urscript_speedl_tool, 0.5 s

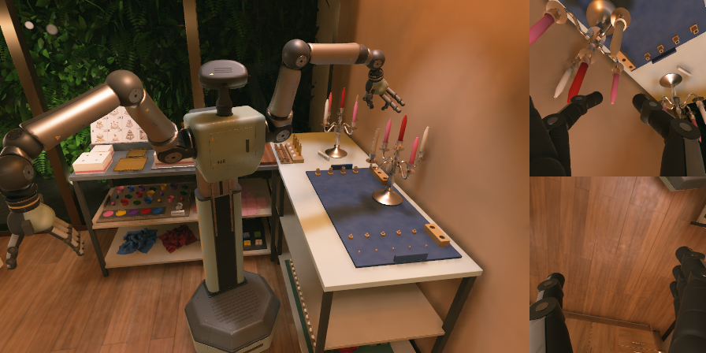R -549 554 599, 0 100 0, 89 0 45, 126, tips 0 -75 145, 23 74 147, 0 74 147, -23 74 147. L 514 396 1393, 30 90 31, -78 5 62, 35, tips 0 27 145, 23 -102 129, 0 -26 146, -23 -102 129. Base. Camera 914, 0 48 88, 100 -1 0

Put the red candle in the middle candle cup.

speedl(in_tool([0.000, 0.001, -0.001, 0.00, 0.00, 0.00]), a=5) # right
rq_move(0) # right
set_thumb([0.000, 0.000, 0.000]) # right
set_index([0.000, 0.000, 0.000]) # right
set_middle([0.000, 0.000, 0.000]) # right
set_ring([0.000, 0.000, 0.000]) # right
speedl(in_tool([0.002, 0.002, 0.002, 0.00, 0.00, 0.00]), a=5) # left
rq_move(184) # left
set_thumb([0.000, 0.000, 0.000]) # left
set_index([0.000, 0.000, 0.000]) # left
set_middle([0.000, 0.000, 0.000]) # left
set_ring([0.000, 0.000, 0.000]) # left
set_base([0.000, 0.000, 0.000])
